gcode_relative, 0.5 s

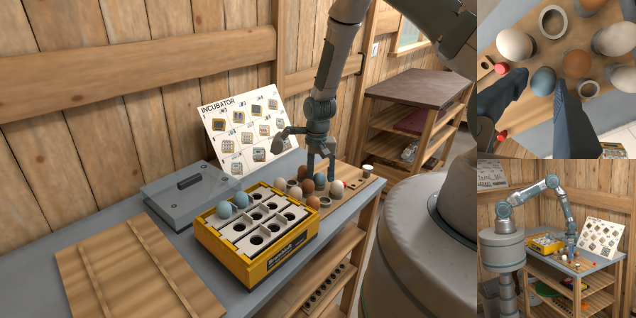R 543 -63 889, 0 0 -100, 51 86 0, 49. Base. Camera -115 449 1420, 82 -30 -49, -37 -93 -5

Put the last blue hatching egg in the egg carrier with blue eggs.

G91 G1 X-0.6 Y-1.0 Z-7.8
